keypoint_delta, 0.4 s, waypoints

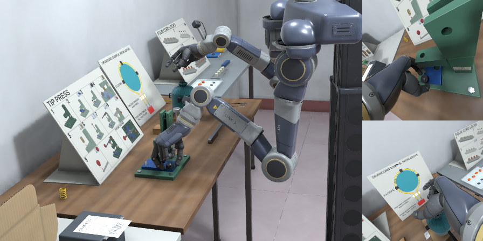R -68 503 2073, -74 62 -27, -35 0 94, 48, tips 15 4 124, 15 90 125, 7 44 74, -10 40 66, -22 39 59. L -78 676 1522, 0 100 0, 97 0 23, 33, tips 16 -23 124, 24 -70 125, 7 -71 125, -10 -40 65, -21 -39 60. Base. Camera 714, -2 33 94, 100 6 0

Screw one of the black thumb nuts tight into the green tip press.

R500500500498500505501500496t500499500i500500500m500500499r500500500l501500500 L499501501499500515501500485t500500500i500499500m500500501r500499501l500500500 B500500500
